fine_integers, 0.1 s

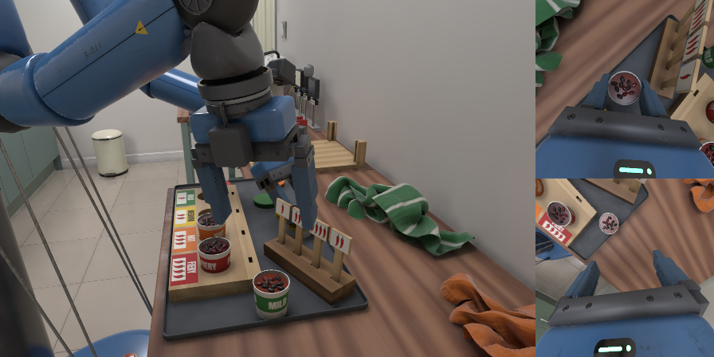R 412 -400 209, 17 4 -98, 84 -53 12, 94. L 538 -135 57, 36 -53 -77, -82 -57 0, 52. Base. Camera 345 -754 400, 19 90 -39, 98 -21 -1
41222,-40001,20882,26978,14912,2676,9400,53762,-13523,5714,23739,-12495,8636,5249,0,0,0

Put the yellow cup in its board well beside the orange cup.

41206,-39985,20896,26974,14909,2680,9400,52351,-12860,7716,23736,-12514,8669,5006,13,19,-3
